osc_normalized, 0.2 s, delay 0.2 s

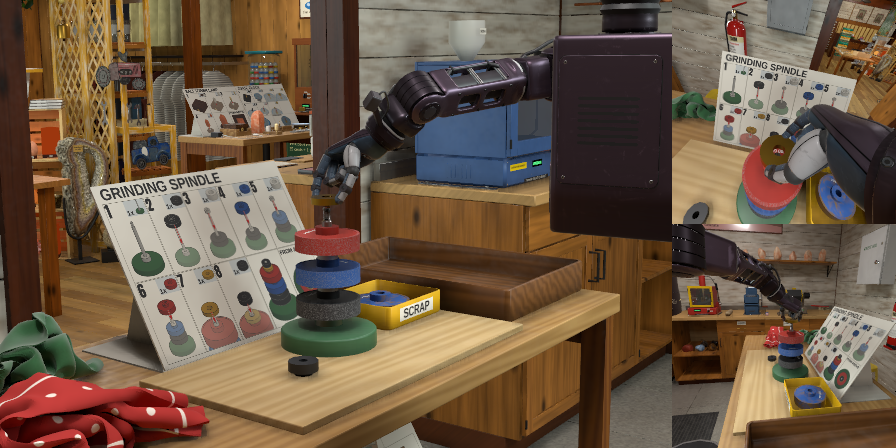R 541 -132 1106, 14 48 -86, 96 -28 0, 27, tips 12 13 104, 12 67 105, 6 38 53, -9 35 47, -18 35 43. Base. Camera -282 1151 1325, 53 -83 -17, -85 -53 -2

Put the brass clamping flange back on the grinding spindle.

[0.002, -0.001, -0.028, 0.000, 0.000, 0.000, 0.71, 0.000, 0.000, 0.000, 0.000, 0.000, 0.000, 0.000, 0.000, 0.000, 0.000, 0.000, 0.000, 0.000, 0.000, 0.000, 0.000, 0.000, 0.000]
